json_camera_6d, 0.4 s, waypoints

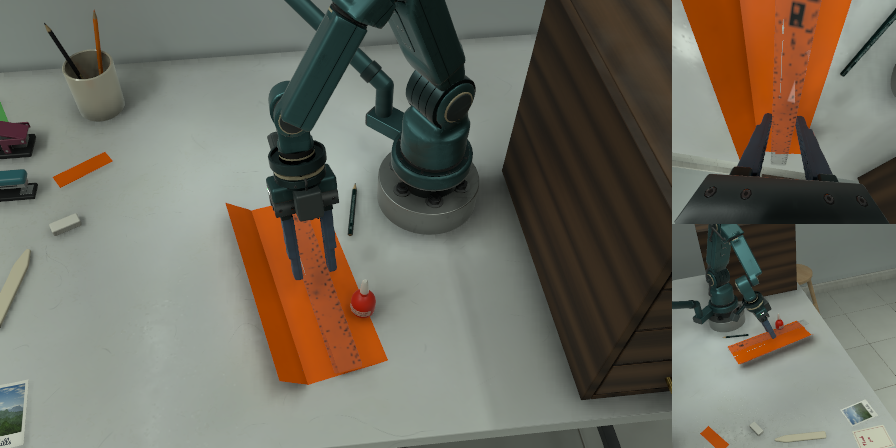R -29 55 929, 10 82 56, 96 -24 18, 35. Camera 799, -1 -62 -78
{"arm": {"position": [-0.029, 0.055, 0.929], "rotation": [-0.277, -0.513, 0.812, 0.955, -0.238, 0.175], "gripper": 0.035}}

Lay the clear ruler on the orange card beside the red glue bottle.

{"arm": {"position": [-0.027, 0.059, 0.935], "rotation": [-0.278, -0.514, 0.811, 0.955, -0.239, 0.175], "gripper": 0.026}}
